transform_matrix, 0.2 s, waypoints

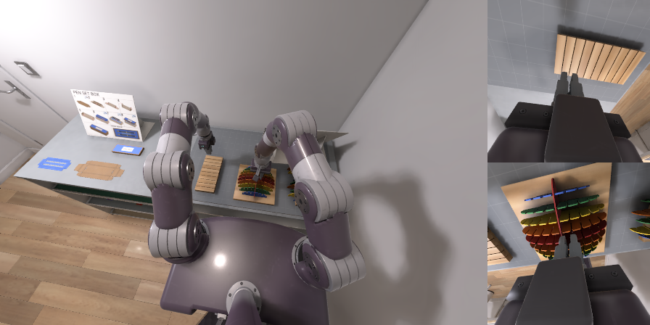R 429 -10 115, 0 0 -100, -1 -100 0, 9. L 535 287 136, 1 1 -100, -100 1 -1, 8. Base. Camera 13 12 873, 54 8 -84, 15 -99 0
right matrix: 1.000 -0.012 0.000 0.429 -0.012 -1.000 0.004 -0.010 0.000 -0.004 -1.000 0.115; gripper: 0.009
left matrix: -0.007 -1.000 0.005 0.535 -1.000 0.007 0.010 0.287 -0.010 -0.005 -1.000 0.136; gripper: 0.008
base: 0.000 0.000 0.000

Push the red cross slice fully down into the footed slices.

right matrix: 1.000 -0.012 -0.002 0.429 -0.012 -1.000 0.003 -0.011 -0.002 -0.003 -1.000 0.124
left matrix: -0.007 -1.000 0.005 0.535 -1.000 0.007 0.011 0.286 -0.011 -0.005 -1.000 0.136; gripper: 0.009
